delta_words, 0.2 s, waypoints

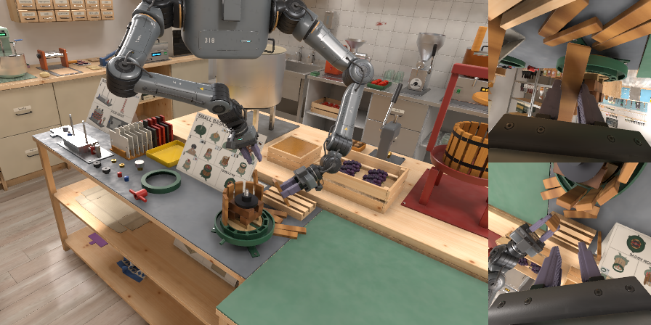R 68 555 1101, 47 88 11, -87 44 22, 30. L 187 685 1089, -83 52 -19, 23 1 -97, 29. Base. Camera 817, 3 46 89, 100 -5 0

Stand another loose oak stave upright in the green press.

R right 45 down 10 near 7 tipnear 8 ccw 15 tipleft 3 L right 1 up 19 away 10 tipnear 3 tipleft 8 close 29 B500500500
